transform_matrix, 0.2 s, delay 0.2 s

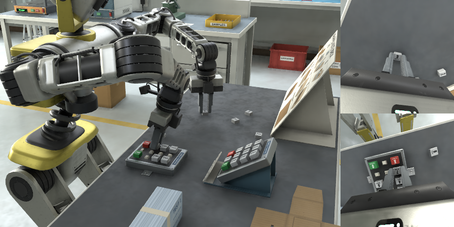R 250 37 43, -29 0 -96, 0 100 0, 20. L 294 363 20, 0 0 -100, 87 50 0, 20. Base. Camera 670 -878 588, -35 84 -41, 93 38 -1
right matrix: -0.956 -0.002 -0.292 0.250 -0.002 1.000 0.001 0.037 0.292 0.001 -0.956 0.043; gripper: 0.020
left matrix: -0.499 0.867 0.000 0.294 0.867 0.499 0.000 0.363 0.000 -0.001 -1.000 0.020; gripper: 0.020
base: 0.000 0.000 0.000

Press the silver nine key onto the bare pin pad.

right matrix: -0.956 -0.001 -0.292 0.250 -0.001 1.000 0.000 0.037 0.292 0.000 -0.956 0.042; gripper: 0.035
left matrix: -0.500 0.866 0.000 0.294 0.866 0.500 0.000 0.363 0.000 0.000 -1.000 0.019; gripper: 0.000
